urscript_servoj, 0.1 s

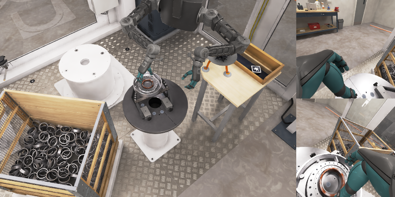R joints 85 15 -84 81 47 -89 88, 637 -5 638, 2 7 -100, 93 -37 0, 94, tips 15 -8 124, 24 101 125, 7 100 125, -10 41 63. L joints 78 64 -66 107 59 -72 101, 629 297 732, 32 -48 -82, -71 -69 13, 54, tips 15 -7 125, 24 -74 125, 6 -77 125, -10 -40 66. Torso joints 265. Base. Camera 1540 524 1908, -49 -28 -83, -46 89 -3
servoj([1.4765, 0.2563, -1.4630, 1.4206, 0.8285, -1.5507, 1.5444]) # right
rq_move(6) # right
set_thumb([0.015, -0.008, 0.124]) # right
set_index([0.024, 0.101, 0.125]) # right
set_middle([0.007, 0.100, 0.125]) # right
set_ring([-0.010, 0.041, 0.063]) # right
servoj([1.3573, 1.1205, -1.1585, 1.8627, 1.0212, -1.2592, 1.7592]) # left
rq_move(112) # left
set_thumb([0.015, -0.007, 0.125]) # left
set_index([0.024, -0.074, 0.125]) # left
set_middle([0.006, -0.077, 0.125]) # left
set_ring([-0.010, -0.040, 0.066]) # left
set_torso([0.265])
set_base([0.000, 0.000, 0.0000])

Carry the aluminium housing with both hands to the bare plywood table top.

servoj([1.4930, 0.2791, -1.4517, 1.4466, 0.8501, -1.5863, 1.6318]) # right
rq_move(5) # right
set_index([0.024, 0.102, 0.125]) # right
set_middle([0.007, 0.101, 0.125]) # right
set_ring([-0.010, 0.041, 0.066]) # right
servoj([1.3535, 1.0950, -1.1639, 1.8608, 1.0039, -1.2779, 1.7973]) # left
rq_move(149) # left
set_thumb([0.015, -0.018, 0.125]) # left
set_index([0.024, -0.070, 0.125]) # left
set_middle([0.006, -0.072, 0.125]) # left
